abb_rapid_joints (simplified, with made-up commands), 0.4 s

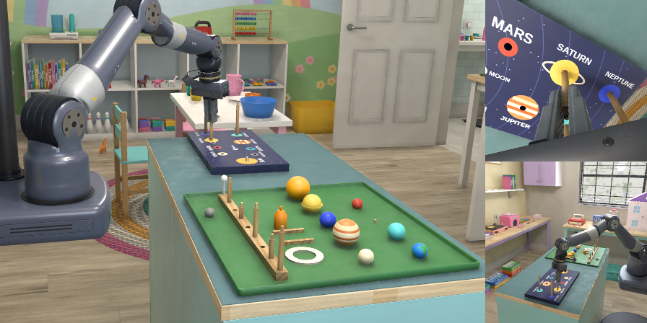R joints -44 57 46 0 71 0, 513 442 95, 7 7 -99, -70 72 0, 9. Torso joints 447. Base. Camera 104 -1400 523, 26 92 -29, 97 -26 3
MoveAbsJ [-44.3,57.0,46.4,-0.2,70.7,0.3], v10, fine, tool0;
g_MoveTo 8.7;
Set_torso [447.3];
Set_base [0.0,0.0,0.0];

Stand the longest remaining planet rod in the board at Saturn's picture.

MoveAbsJ [-44.1,56.9,46.7,0.3,70.4,0.0], v10, fine, tool0;
g_MoveTo 22.7;
Set_base [0.0,0.1,0.0];
